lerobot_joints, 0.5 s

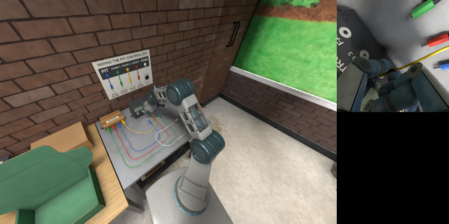R joints 48 -63 40 93 1 19 -101, 705 22 57, 46 12 -88, -42 90 -10, 1, tips 0 -19 160, -16 0 125, 0 2 149, 23 0 96. Torso joints 564. Base. Camera 12 131 738, 64 -27 -72, -39 -92 0
{"j1.pos": 47.6, "j2.pos": -63.2, "j3.pos": 39.8, "j4.pos": 93.0, "j5.pos": 0.6, "j6.pos": 19.0, "j7.pos": -101.1, "grip.pos": 1, "thumb_x.pos": 0.0, "thumb_y.pos": -18.8, "thumb_z.pos": 160.1, "index_x.pos": -16.0, "index_y.pos": 0.0, "index_z.pos": 125.1, "middle_x.pos": 0.0, "middle_y.pos": 1.7, "middle_z.pos": 149.2, "ring_x.pos": 22.8, "ring_y.pos": 0.0, "ring_z.pos": 95.6, "t1.pos": 564.0, "forward.pos": 0.0, "left.pos": 0.0, "turn_left.pos": 0.0}

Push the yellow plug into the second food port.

{"j1.pos": 47.8, "j2.pos": -63.3, "j3.pos": 39.6, "j4.pos": 93.4, "j5.pos": 0.6, "j6.pos": 18.2, "j7.pos": -100.9, "grip.pos": 0, "thumb_x.pos": 0.0, "thumb_y.pos": 4.8, "thumb_z.pos": 147.1, "index_x.pos": -19.0, "index_y.pos": 0.0, "index_z.pos": 121.2, "middle_x.pos": 0.0, "middle_y.pos": -14.9, "middle_z.pos": 136.6, "ring_x.pos": 23.8, "ring_y.pos": 0.0, "ring_z.pos": 98.1, "t1.pos": 564.0, "forward.pos": 0.1, "left.pos": 0.0, "turn_left.pos": 0.0}
